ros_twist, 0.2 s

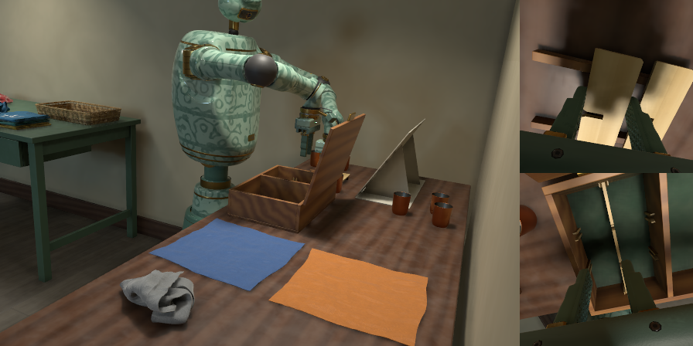R 406 -105 170, -1 0 -100, -5 -100 0, 35. L 410 207 33, 0 0 -100, 100 -4 0, 44. Base. Camera 846 -1551 516, -37 89 -28, 91 40 7

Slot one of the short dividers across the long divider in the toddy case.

right_twist: {linear: {x: 0.004, y: 0.002, z: 0.027}, angular: {x: 0.00, y: 0.00, z: 0.00}}
right_gripper: {position: 0.035}
left_twist: {linear: {x: 0.002, y: -0.006, z: 0.148}, angular: {x: -0.06, y: -0.02, z: -0.05}}
left_gripper: {position: 0.038}
cmd_vel: {linear: {x: 0.000, y: 0.000}, angular: {z: 0.00}}
